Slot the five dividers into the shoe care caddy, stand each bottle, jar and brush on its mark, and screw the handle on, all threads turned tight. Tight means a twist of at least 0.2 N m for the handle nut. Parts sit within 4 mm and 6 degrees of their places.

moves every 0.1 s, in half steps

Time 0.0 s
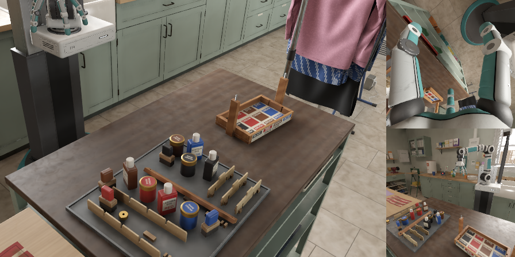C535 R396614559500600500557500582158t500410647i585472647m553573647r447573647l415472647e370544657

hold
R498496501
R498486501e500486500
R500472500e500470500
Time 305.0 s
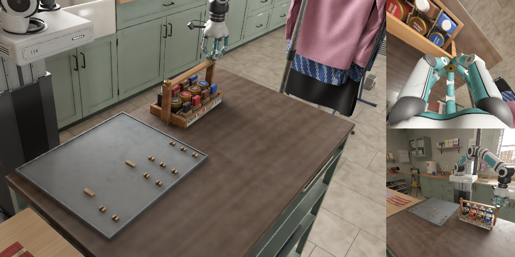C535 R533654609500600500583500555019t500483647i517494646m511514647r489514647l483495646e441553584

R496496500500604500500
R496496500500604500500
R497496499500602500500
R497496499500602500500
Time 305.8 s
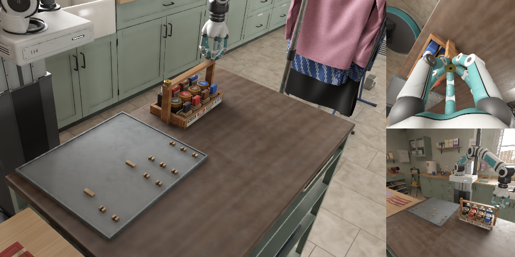C535 R533654609500600500556500417019t500483647i518494647m511514647r489514647l483495646e441554584

R497496499500602500500
R496496500500604500500
R496496502499604498500
R497496499499604498500
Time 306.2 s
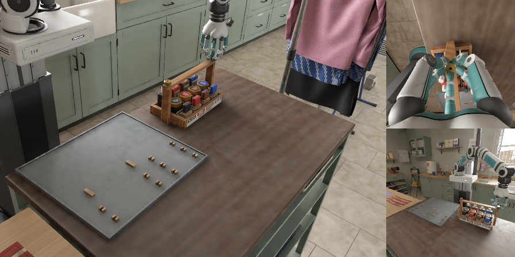C535 R533654609500600500481500402019t500483647i518494647m510514647r489514647l483495646e441554584

R497496499502602499500
R497496499502602499500
R497496499500604500500
R496496502500586500500t500507497i492503496m494493496r506493496l509501496
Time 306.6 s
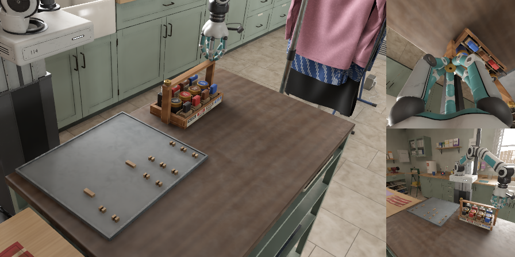C535 R533654609500600501418500442019t500483647i518494647m510514647r489514647l483495646e441554584

R496496502500550500500t500501500i499500500m499499500r501499500l501500500
R496496500500522500500t500499500i501500500m500501500r499500500l499500500
Rm500500499r499500499
Rt500499499i500500499m500500499r499500499l500499499
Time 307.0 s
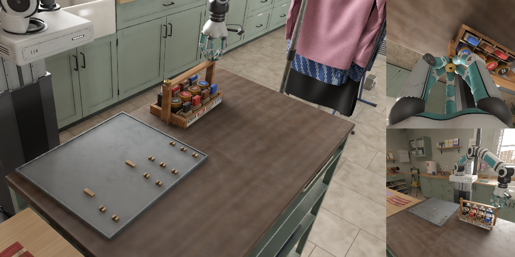C535 R533654609500600501410500456023t500481647i520494647m512516647r488515647l481495647e441553584

Ri501500499m500501499r499501499l499499499
Rt500496500i504499500m502504500r498504500l496498500
R497496499500492500500t500495500i505499500m503505500r498504500l495498500
R497498499500456500500t500497500i503499500m502503500
R497498499499418498500i501500500l499499501
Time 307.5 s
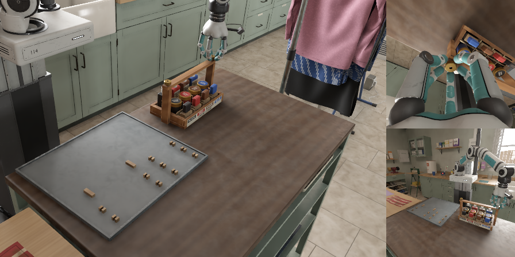C535 R533654609499600501417500444031t500476647i524493647m514519647r486518647l477493646e441554584

R497498499499398498500i499500500
R496496500500394500500l501500500
R496498500500396500500
R497498499500396500500
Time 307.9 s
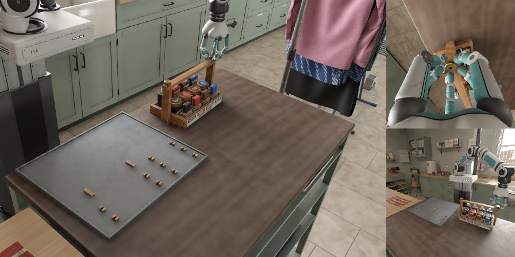C535 R533654609500600500481500402032t500476647i523493647m514519647r486519647l477492647e441553584

R497496499500394500500
R496496500500394500500
R496498500500396500500
R498498501500396500500
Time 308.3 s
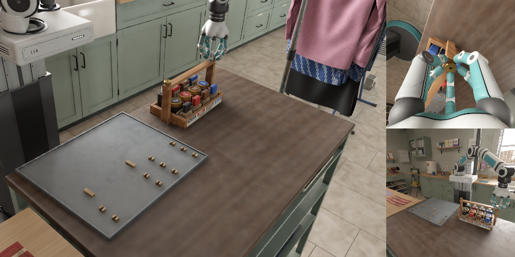C535 R533654609500600500557500418032t500476647i523493647m514519647r486519647l478492646e441553584

R498498501500396500500
R496498500500394500500
R496498500500394500500
R497496499500396500500
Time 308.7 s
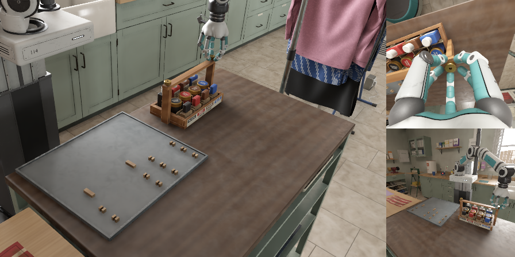C535 R533654609500600500599500483032t500476647i523493647m514519647r486519647l478492646e441554584

R497496499500396500500
R497498499500396500500
R496498500500394500500
R496498500500394500500
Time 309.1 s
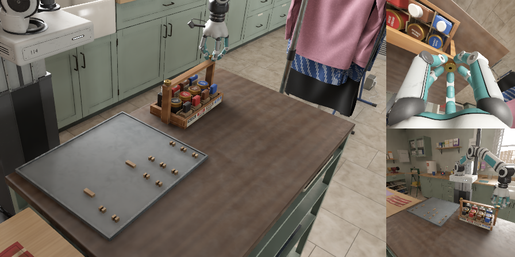C535 R533654609500600500581500558032t500476647i523493647m514519647r486519647l478492646e441554584

R496496500500396500500
R497496499500396500500
R497496499500394500500
R497498499500394500500
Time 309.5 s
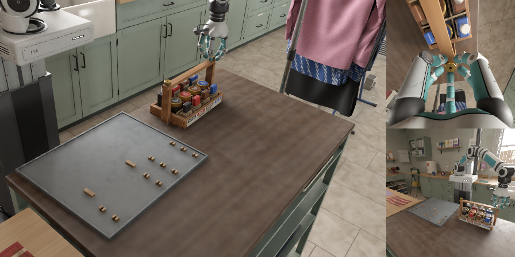C535 R533654609500600500515500599032t500476647i523493647m514519647r486519647l478492646e441554584

R496498500499396498500
R496498500499396498500
R496496500500396500500
R497498499500396500500
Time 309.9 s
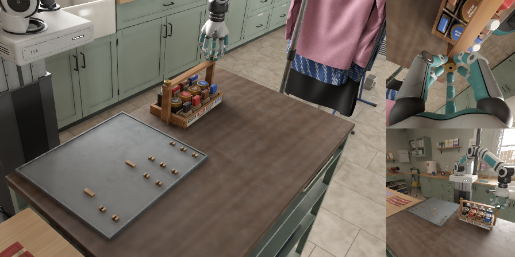C535 R533654609500600500440500580032t500476647i523493647m514519647r486519647l478492646e441553584

R497498499500394500500t500501500i499500500m499499500r501499500
R496498500500394500500t500505500i496501500m497496500r503496500l504502500
R496496500500396500500t500506500i495502500r504496500
R497496499500426500500t500506500i495502500m497496500r504496500l505502500
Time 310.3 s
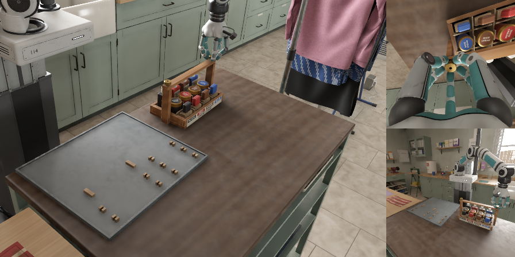C535 R533654609500600500401500513025t500480647i520493647m512517647r488516647l480494647e441553584

R497498499500474500500t500501500i495502500m497495500r504495500l505501500
R496500500500528500500t500500499i494502500m500499500r501499499l505501500
R496500500500574500500t500505498i496501498m498497498r503496497l503501498
R497500499500598500500t500510496i491504494m494493495r506491494l508503495
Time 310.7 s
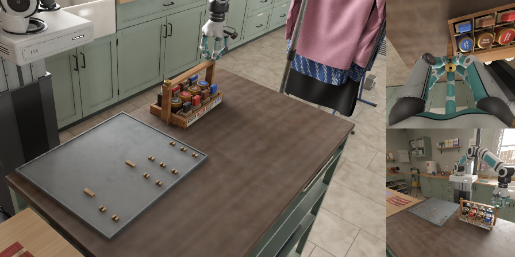C535 R533654609500600500404500527023t500480647i517494648m512515647r489516647l482495647e441554584

R497500499499604498500t500513494i486506490m490488492r509486491l514504491
R496498500499604498500t500513493i484506490m490487491r509484490l515503491
R496498502500604500500t500512494i485506491
R496498502500604500500
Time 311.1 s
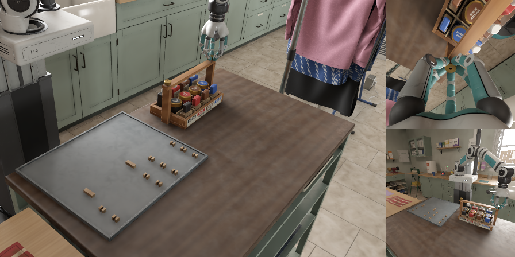C535 R533654609500600500451500587020t500483647i516494646m510514646r490515647l483495646e441554584

R496496502500602500500i486507491m490488492r508485491
R497496499500602500500
R497496499500604500500
R498496501499604498500
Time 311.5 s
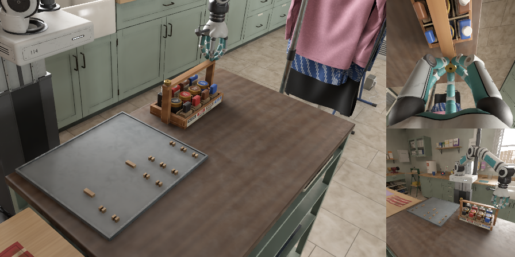C535 R533654609500600500526501597020t500482647i516494646m510514646r490515647l483495646e441554584

R498496501499602498500
R497496499502602499500
R497496499502604499500
R497496499500604500500
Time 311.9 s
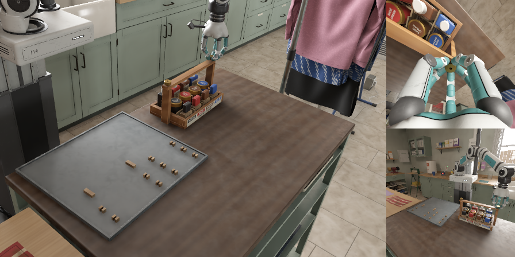C535 R533654609500600500586500550020t500482647i516494646m510514646r489515647l483495646e441554584

R497496499500604500500
R497496499499604498500i487508492m491488492r508484491l515502492
R497496499499602498500
R497496499500602500500
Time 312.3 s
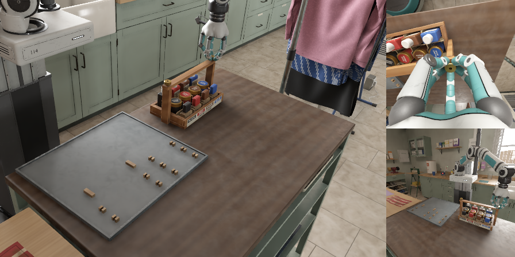C535 R533654609500600499597500475020t500482647i516495646m510514646r489515647l483495646e441554584

R497496499500604500500
R497496499500604500500
R496496500499602498500
R496496500499602498500
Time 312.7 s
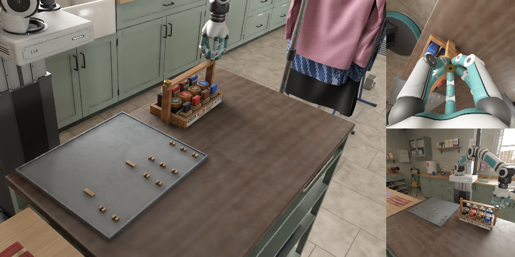C535 R533654609499600500551500414020t500482647i516495646m510515646r489515647l483494646e441554584

R496496500502604499500
R496496500502604499500
R496496500500604500500
R496496500500604500500
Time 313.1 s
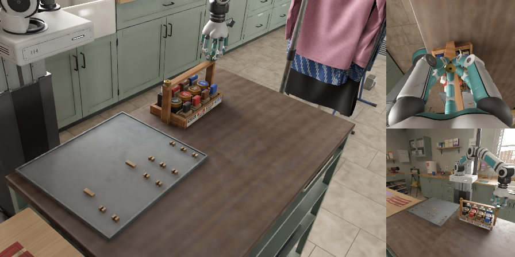C535 R533654609499600501475500403020t500482647i516495646m510515646r489515647l483494646e441554584

R496496500499602498500
R496496500499602498500m492488492l515504492
R496496500500592500500t500508496i491504495m495492495r506490494l510503495
R496496500500558500500t500502499i498501499m499498499r501497499l502501499
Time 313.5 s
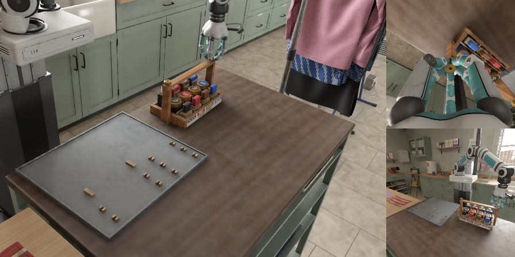C535 R533654609500600501416500445020t500482647i517495646m510515646r489515647l483495646e441553584

R496496500500526500500t500499500i501500500m500501500r499500500l500499500
Rr499500500l499499500
R496498500500502500500t500499500m500501500r499500500
Ri500501499r499501499l499499499
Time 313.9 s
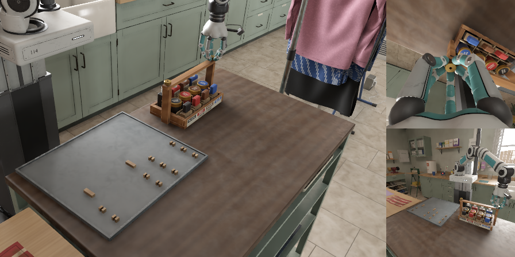C535 R533654609500600500410500456024t500480648i519494647m511516647r488516648l481494647e441553584

Rt500497499i503500499m502503499r498503499l497499499
R497496499500498500500t500494499i505499499m503504499r498504499l495498500
R497496499500468500500t500496499i506499500m503503500r498503500l496499501
R497498499500428500500i503499501
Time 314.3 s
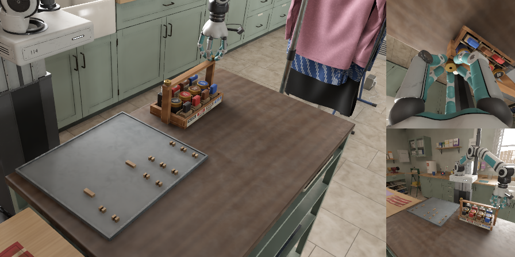C535 R533654609500600500419500441032t500475646i523493646m514519646r486520646l477493646e441553584

R497498499500404500500i500500501
R497498499500398500500t500501500i499500500
R496496500500398500500
R496496500500396500500
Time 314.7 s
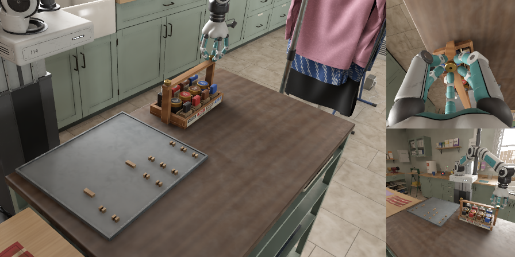C535 R533654609499600500483500401032t500476646i523493647m514520647r486520647l477493647e441554584

R498498501500396500500
R498498501500398500500
R497498499500398500500
R496498500502396499500
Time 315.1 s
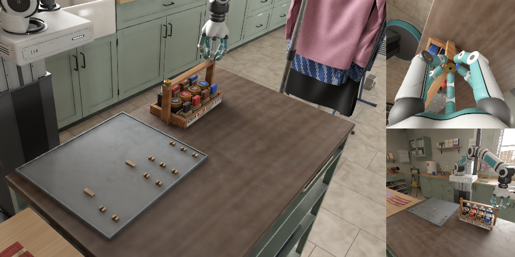C535 R533654609500600500557500418032t500476646i523493646m514520647r486520647l477493647e441554584

R496498500500396500500
R497496499500398500500
R497496499500398500500
R497498499500398500500
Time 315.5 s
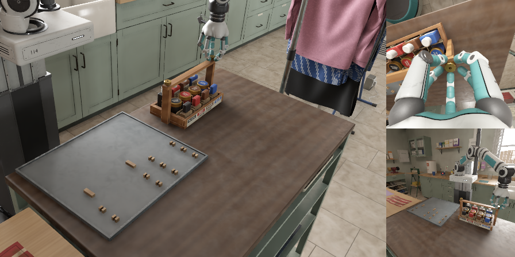C535 R533654609500600500598500482032t500476646i523493646m514520647r486520647l477493647e441554584

R496498500500396500500
R496498500500396500500
R496496500500398500500
R497496499500398500500
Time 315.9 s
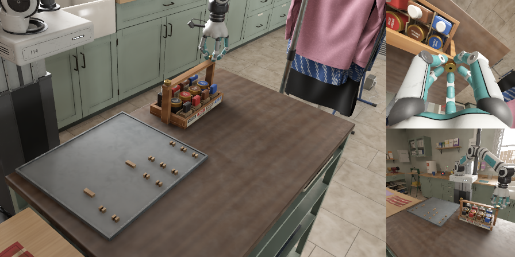C535 R533654609500600500583500556032t500476646i523493646m514520647r486520647l477493647e441554584

R497496499500396500500
R496498500500396500500
R496498500500398500500
R497498499500398500500
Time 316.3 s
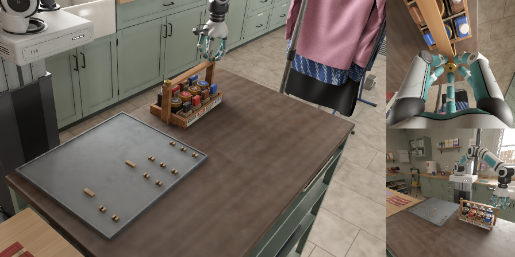C535 R533654609500600500519500598032t500476646i523493646m514520647r486520647l477493647e441554584

R497496499500398500500
R496496500500396500500l501500500
R496498500499396498500t500504500i496501500m498497500r503497500l504501500
R497498499499398498500m497496500r503496500l505502500
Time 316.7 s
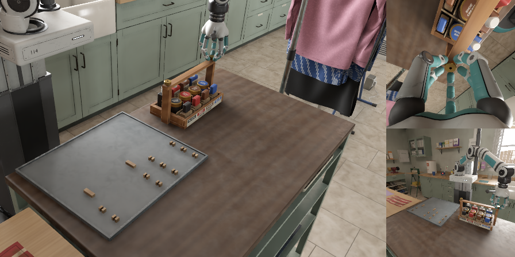C535 R533654609500600500444500583029t500478646i521493647m513518647r487519647l479493647e441553584

R497498499500432500500t500505500i495501500m497496500r503496500l505502500
R496498500500482500500t500504500i495502500m497496500r503496500l505502500
R496498500500534500500t500505500i495502500m500499500r503496500l505502500
R496498500500576500500t500499500i500500499r503495500l501500500
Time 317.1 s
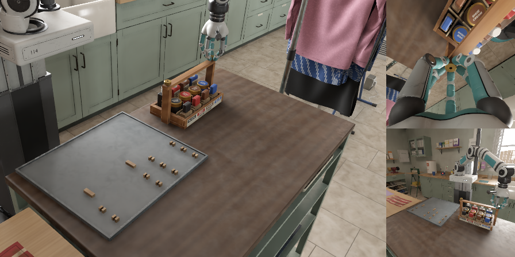C535 R533654609500600500443500582022t500481647i518494648m512516647r489515648l482495648e441553584

R496500500500598500500t500504498i494502497m495494497r503495497l507502497
R496500500500604500500t500510494i487505492m490488492r507489492l514504491
R496498500500602500500t500515492i480507488m487483488r511484488l520506487
R496498500500602500500t500515492r511484488l520506487
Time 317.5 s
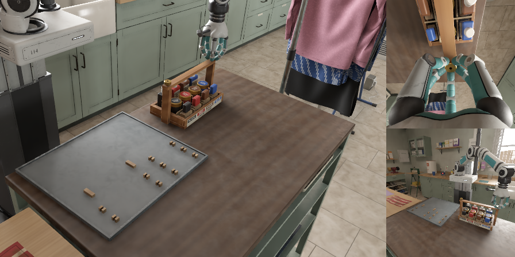C535 R533654609500600500517500599019t500482646i517494646m510515646r490514646l484495647e441554584

R496498500500604500500
R496496500500604500500
R496496500500602500500
R496496500499602498500
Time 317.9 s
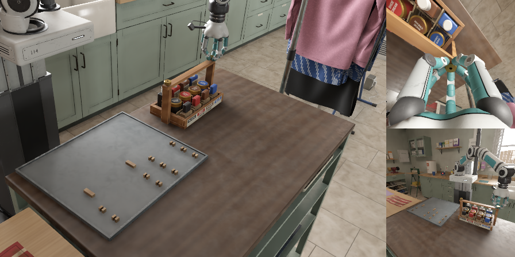C535 R533654609500600500581501558019t500482646i517495646m510515646r491514646l484495646e441554584

R496496500499604498500
R496496502500604500500
R496496502502602499500
R496496502502602499500
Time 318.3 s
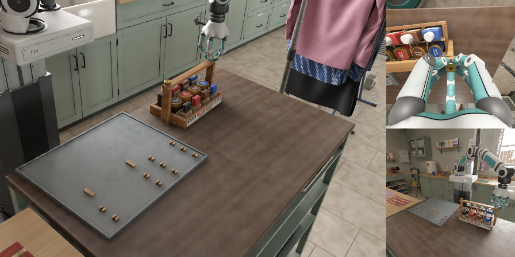C535 R533654609500600500599500484019t500482646i517495646m510515646r491514646l484495646e441554584

R498496501500602500500
R498496501500604500500m490483489r510483489
R498496501499604498500
R498496501499602498500
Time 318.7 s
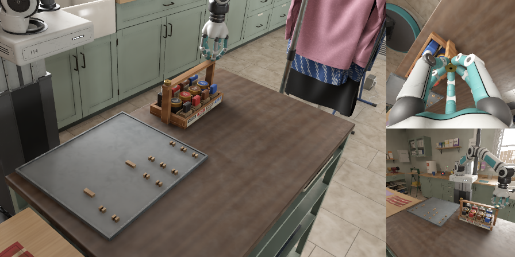C535 R533654609499600500559500419020t500482646i516493646m512514646r492515646l484496646e441554584

R498496501500602500500
R498496501500592500500i483509489m487485489r506481488l519502489
R496496500499578498500i485513490m485488489r504479488l521497489
R496496500499572498500i487515490m484490490r502478488l522495489
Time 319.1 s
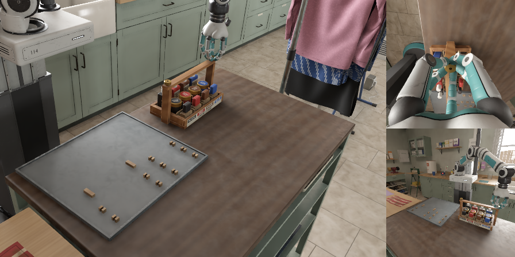C535 R533655609500600500498500400019t500483646i514490646m514511646r495517646l483500646e441554584

R496496500502568499500i487516490m483490490r501477488l522494489
R496496500502546499500i487517490m483491490r500477488l522492489
R496494500500520500500i487518490m482491490r499476488l522491489
Ri488519490m482492490r499475488l523491489
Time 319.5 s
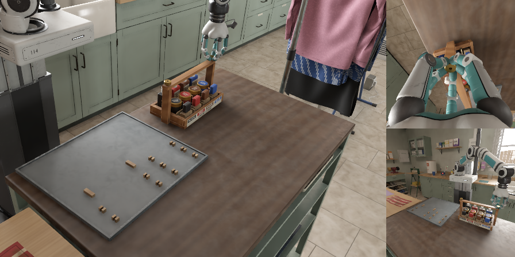C535 R533655609499600500472500404019t500483646i514490646m513511646r495517646l483498646e441554584

Ri488520489m481492490r498475488l523491488
Rt500512493i487514490m484492491r503480489l520494490
Rt500505498i495506497m493497497r502492497l508499497
Rt500499500i500499500m501499500r500501500l500501500
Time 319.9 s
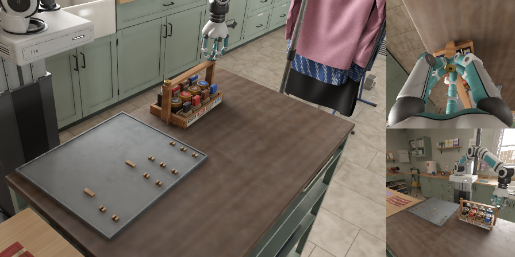C535 R533654609500600500472500404020t500482647i514489646m513512646r495518646l482497647e441554584

Ri501500500m501500500l500501500
R497494499r498500500l500500499
Rt500499499i501501499m500501499l499499499
Rt500498499i502500499m500502499r498501499l498499499
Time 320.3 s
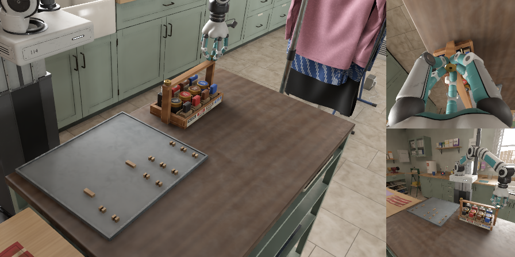C535 R533654609500600500471500404024t500480646i516489646m515513646r494519647l481497647e441554584

Rt500494500i507500500m502505499r495503499l494497499
Ri507502500m501506500r493503499l495496500
Ri505503501m500505501r494501501l497496501
Ri503502501
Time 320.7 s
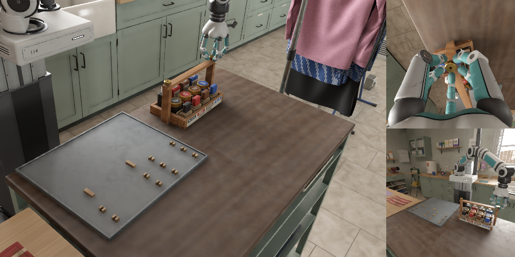C535 R533654609500600500471500404034t500475646i523491646m516519646r487522646l476493647e441554584

Ri501501501m499502501r498499501
Ri501501500
R496496500
R494486500
R491472499t500499500i502500500m501501500r499501500l499499500
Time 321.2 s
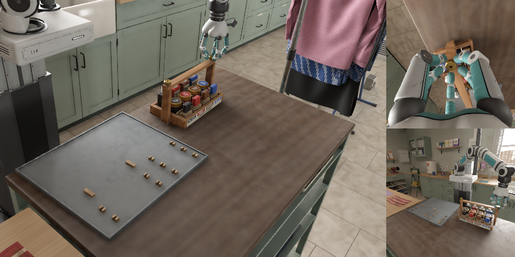C535 R533652609499600500471500404034t500475646i524492646m515520647r486521647l476493647e441553584

R476450495t500495500i505499500m503504500r497504500l495498500
R456432488500498500500t500492500i508498500m505507500r495506500l492497500
R439418484t500490500i510497500m506509500r493508500l490497500
R430414481500496500500t500492500i508497500m505507500r494507500l492497500
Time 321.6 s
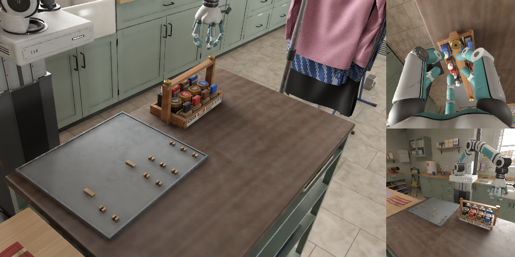C535 R523638606500600500472500404052t500465646i532490646m520527647r480527647l468490647e432540581

R435426483
R447444487
R461466490499498503500
R471480492
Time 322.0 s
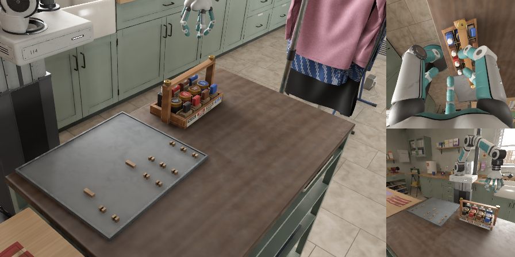C535 R513627603500600500474500403059t500462646i536488646m522530647r478531647l464488647e421529578

R481490495
R488498498
hold
R496500500
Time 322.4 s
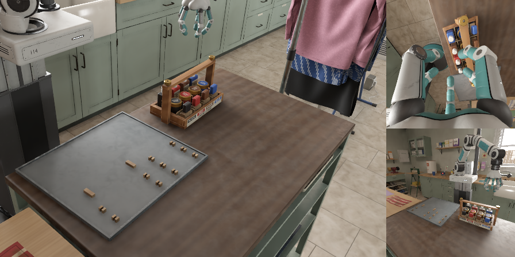C535 R511627603499600500474500403060t500462646i536488646m522530647r477531647l464488647e419527578

hold
hold
hold
hold
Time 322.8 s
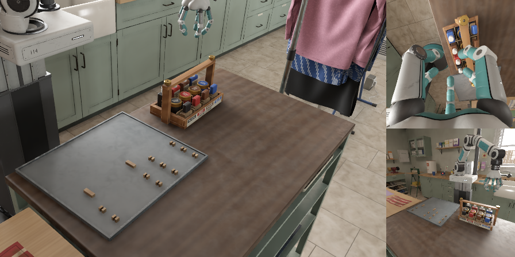C535 R511627603499600500474500403060t500462646i536488646m522530647r477531647l464488647e419527578

hold
hold
hold
hold
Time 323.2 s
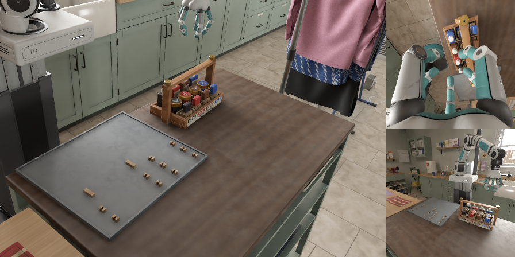C535 R511627603499600500474500403060t500462646i536488646m522530647r477531647l464488647e419527578

done
